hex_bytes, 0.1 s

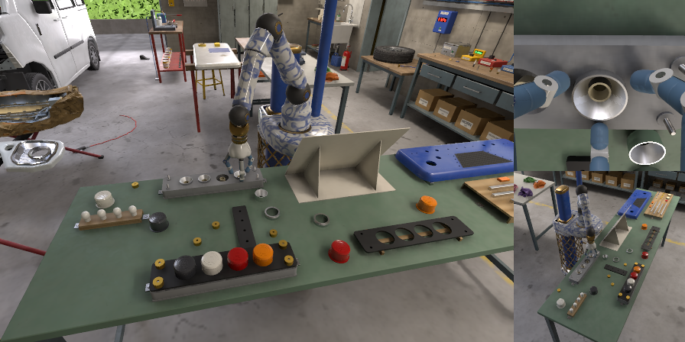R -61 645 924, -1 100 0, 95 1 -31, 59, tips 0 -37 146, 33 19 147, -32 19 146. Base. Camera 700, 1 57 82, 100 -1 0

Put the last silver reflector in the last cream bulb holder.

7FF7FF78F8008008009658007EC801800800800800800800800800800
